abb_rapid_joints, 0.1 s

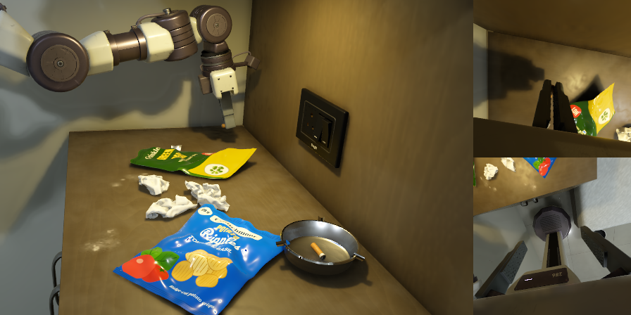R joints 139 25 -84 134 -72 49 -149, 298 -81 323, 0 0 -100, 0 -100 0, 104. L joints 56 7 11 52 -6 -94 -12, 724 316 40, 25 -2 -97, -9 -100 0, 7. Torso joints 683. Camera 430 -558 353, 31 87 -38, 95 -31 7
T_ROB_R: MoveAbsJ [138.6,24.6,-84.1,134.5,-71.6,48.5,-149.3], vmax, fine, tool0;
T_ROB_R: g_MoveTo 104.0;
T_ROB_L: MoveAbsJ [55.8,7.4,11.0,52.2,-6.3,-94.3,-11.8], vmax, fine, tool0;
T_ROB_L: g_MoveTo 7.0;
Set_torso [683.2];

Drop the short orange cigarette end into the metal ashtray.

T_ROB_L: MoveAbsJ [55.7,7.4,11.1,52.5,-6.3,-94.5,-11.8], vmax, fine, tool0;
T_ROB_L: g_MoveTo 6.6;
